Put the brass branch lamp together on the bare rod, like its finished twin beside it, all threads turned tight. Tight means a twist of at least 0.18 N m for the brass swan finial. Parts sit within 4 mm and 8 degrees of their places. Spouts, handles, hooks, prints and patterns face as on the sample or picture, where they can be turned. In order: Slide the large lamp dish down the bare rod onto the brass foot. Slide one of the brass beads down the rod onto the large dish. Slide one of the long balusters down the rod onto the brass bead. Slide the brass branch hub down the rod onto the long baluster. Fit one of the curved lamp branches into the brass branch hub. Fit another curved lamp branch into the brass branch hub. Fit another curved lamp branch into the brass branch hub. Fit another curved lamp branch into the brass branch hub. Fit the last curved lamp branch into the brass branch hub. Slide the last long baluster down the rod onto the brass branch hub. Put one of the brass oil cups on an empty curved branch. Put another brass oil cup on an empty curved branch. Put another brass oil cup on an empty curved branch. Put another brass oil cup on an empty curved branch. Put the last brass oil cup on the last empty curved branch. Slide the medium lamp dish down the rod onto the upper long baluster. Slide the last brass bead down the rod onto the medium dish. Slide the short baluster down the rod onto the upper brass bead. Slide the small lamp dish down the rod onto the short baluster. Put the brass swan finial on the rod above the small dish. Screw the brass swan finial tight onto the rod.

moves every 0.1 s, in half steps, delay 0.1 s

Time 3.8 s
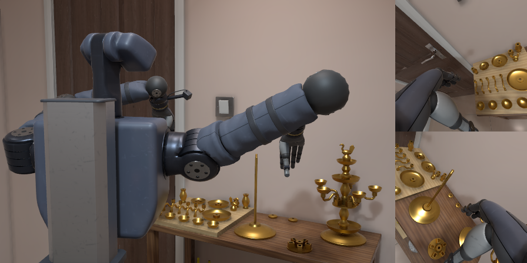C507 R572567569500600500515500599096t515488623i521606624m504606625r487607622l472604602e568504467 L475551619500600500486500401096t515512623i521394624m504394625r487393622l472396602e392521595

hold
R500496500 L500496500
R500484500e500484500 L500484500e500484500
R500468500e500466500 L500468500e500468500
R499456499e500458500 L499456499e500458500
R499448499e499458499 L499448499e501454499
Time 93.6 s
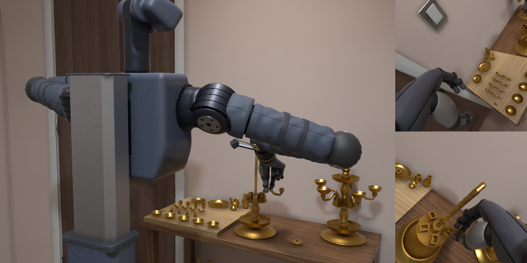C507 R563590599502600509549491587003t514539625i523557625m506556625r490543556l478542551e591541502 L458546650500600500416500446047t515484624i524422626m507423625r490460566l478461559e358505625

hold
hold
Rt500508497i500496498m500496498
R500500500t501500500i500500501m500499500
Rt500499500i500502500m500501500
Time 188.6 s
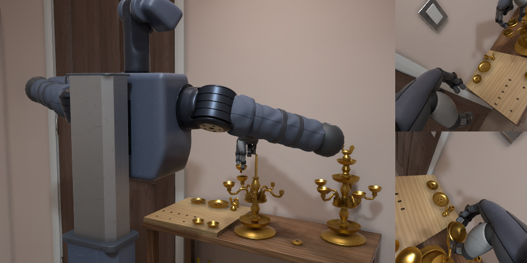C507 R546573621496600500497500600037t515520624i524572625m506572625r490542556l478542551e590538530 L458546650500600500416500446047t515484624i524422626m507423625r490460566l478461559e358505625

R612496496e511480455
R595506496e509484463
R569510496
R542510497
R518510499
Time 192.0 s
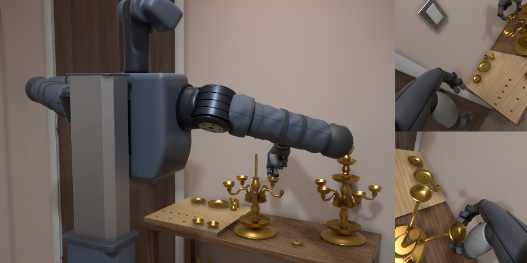C507 R572585620499600497497503600036t515521624i524572625m506572625r490542556l478542551e592537519 L458546650500600500416500446047t515484624i524422626m507423625r490460566l478461559e358505625

Rt500502500i500499500m500499500
Rt500499500i500501500m500501500
Rt500498500i500502500m500502500
Rt500497500i500503500m500504500
Rt500496500i500504500m500505500
Rt500494500i500506500m500506500r500500503l500499502
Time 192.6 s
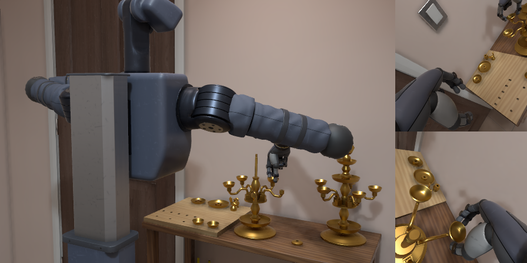C507 R572585620499600497497503600044t515517625i524576625m507576625r490542556l478542551e592537519 L458546650500600500416500446047t515484624i524422626m507423625r490460566l478461559e358505625

Rr500499504l500498505
Rr500498507
hold
Rr500499505l501500502
R500488500r500500502
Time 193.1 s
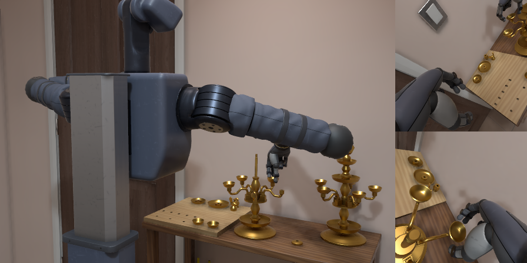C507 R572585620499600497497503600053t515513624i524581625m507580625r490540564l478540557e592537519 L458546650500600500416500446047t515484624i524422626m507423625r490460566l478461559e358505625

R497476500r500500502l500500502
R482472504l500500502
R459476510m500501500
R428476518
R402480521i500501500e490504552
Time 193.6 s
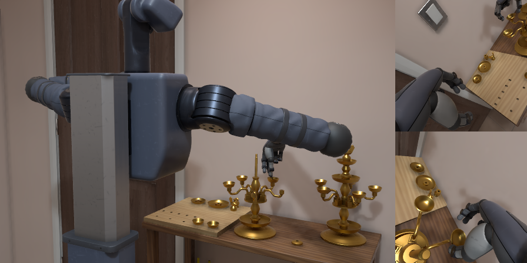C507 R566579621499600497498503600053t515512624i524581625m507581625r490540566l478539559e592537522 L458546650500600500416500446047t515484624i524422626m507423625r490460566l478461559e358505625

R384492520501500499500e484510561
R377504515503500500500t500499500e477520565
R380528504
R388552496m500501500
R401572486501500499500
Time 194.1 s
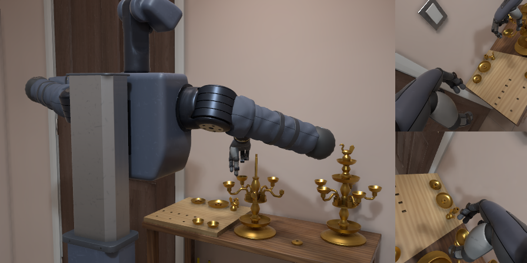C507 R534582625499600498498502600054t515512624i524581625m507581625r490540566l478539559e587541538 L458547650500600500416500446047t515484624i524422626m507423625r490460566l478461559e358505625

R411586476i500501500
R418592466503500500500
R424592463
R432584463e466554497
R442570465
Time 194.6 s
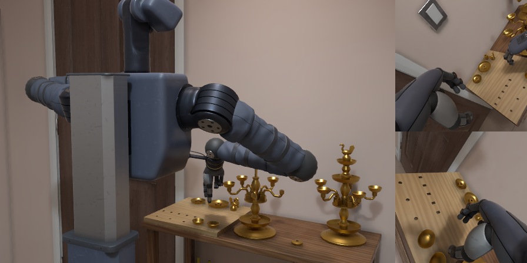C507 R511606617500600499498501600055t515512624i524582625m507582625r490540566l478540559e576559543 L458546650500600500416500446047t515484624i524422626m507423625r490460566l478461559e358505625

R458550474501500499500
R475530486
R490514493
hold
hold
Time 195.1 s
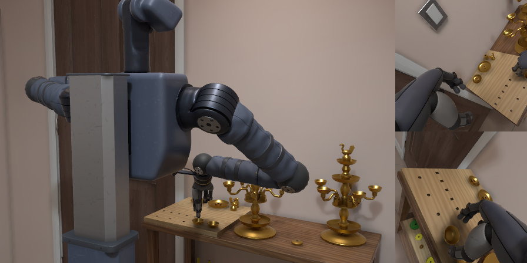C507 R503615613500600500498500600055t515512624i524582625m507582625r490540566l478539559e570567542 L458546650500600500416500446047t515484624i524422626m507423625r490460566l478461559e358505625

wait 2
R508488506
R520472511500502500500
R535448521500504500500
R549428530500506500500
R562412540500508500500e534442514
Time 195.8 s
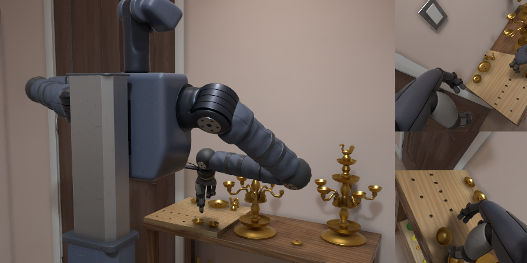C507 R507609615500600500499500600055t515512624i524582625m507582625r490540566l478539559e573563542 L458546650500600500416500446047t515484624i524422626m507423625r490460566l478461559e358505625

R569404544500508500500
R578402544500510500500
R583408538500512500500
R588426523500512500500
R585444509500510500500
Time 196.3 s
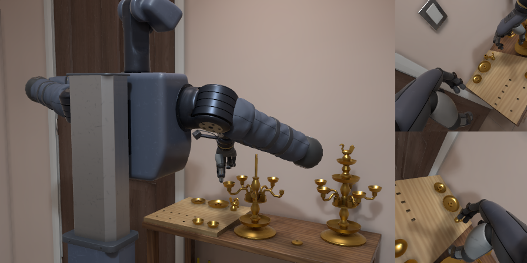C507 R527584627500600500508500600055t515512624i524582625m507582625r490540566l478539559e581548545 L458547650500600500416500446047t515484624i524422626m507423625r490460566l478461559e358505625

R565464500500508500500
R542482497500506500500
R518494499
R504498499
hold
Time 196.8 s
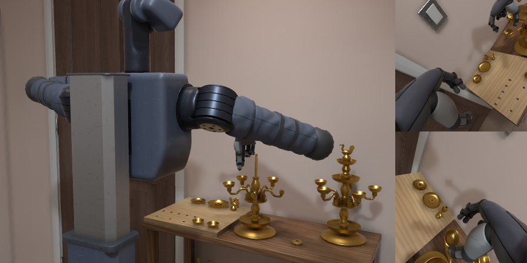C507 R542575627500600500515500599055t515512624i524582625m507582625r490540566l478539559e586542539 L458546650500600500416500446047t515484624i524422626m507423625r490460566l478461559e358505625

hold
R503508494
R504516490
R506526492e503506486
R503534494e501506490
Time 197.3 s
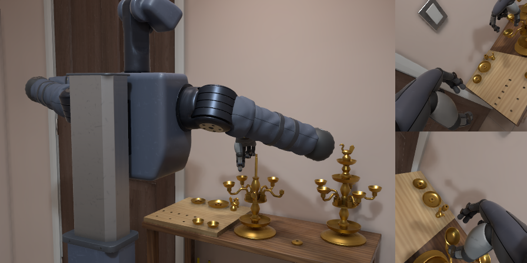C507 R542577626500600500515500599055t515512624i524582625m507582625r490540566l478539559e586543537 L458546650500600500416500446047t515484624i524422626m507423625r490460566l478461559e358505625

R501530499
R500520500
R500510500
hold
hold
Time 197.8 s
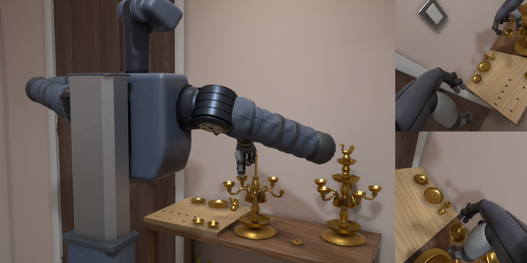C507 R543583626500600500515500599055t515512624i524582625m507582625r490540566l478539559e586544536 L458546650500600500416500446047t515484624i524422626m507423625r490460566l478461559e358506625

Rt500504500i500496500m500496500
Rt500511500i500489500m500489500
Rt500505500i500498500m500498500r500500499
Ri500498500m500499500r500501500
Rt500499500i500499500m499500500r500501500
Rt500505500i500496500m500496500r500500499
